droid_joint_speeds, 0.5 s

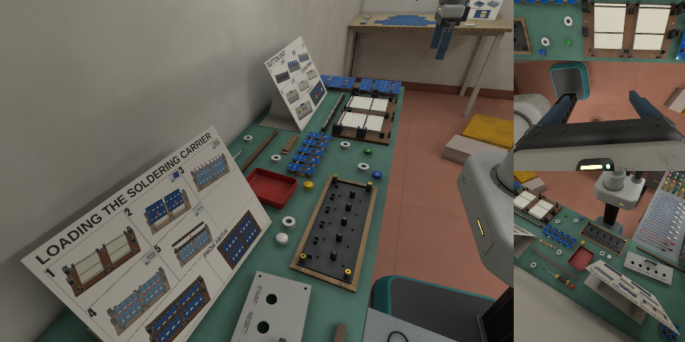R joints 65 9 112 0 59 -65, 245 -398 1116, 0 0 -100, 0 -100 0, 110. Torso joints 539. Base. Camera 451 613 1370, 30 -73 -61, -94 -33 -6

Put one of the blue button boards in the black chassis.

[-0.08, 0.00, 0.06, 0.00, -0.06, 0.10, 0.36, 0.000, -0.002, 0.000, -0.001]
